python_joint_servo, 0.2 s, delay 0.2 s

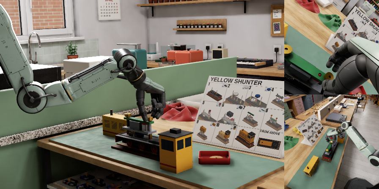R joints 41 13 101 20 -80 -29, 561 -301 159, 5 -1 -100, 99 -16 5, 32, tips 20 30 149, 31 81 150, 8 81 150, -13 48 80. Torso joints 786. Camera -829 -1331 532, 78 60 -17, 60 -80 -4
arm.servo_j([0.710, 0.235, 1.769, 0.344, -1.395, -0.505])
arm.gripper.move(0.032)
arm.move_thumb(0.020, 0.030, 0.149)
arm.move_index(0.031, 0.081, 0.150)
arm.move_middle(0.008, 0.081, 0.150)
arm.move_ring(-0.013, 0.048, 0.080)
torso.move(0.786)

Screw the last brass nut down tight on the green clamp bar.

arm.servo_j([0.693, 0.174, 1.854, 0.337, -1.409, -0.482])
arm.gripper.move(0.023)
arm.move_thumb(0.021, 0.037, 0.148)
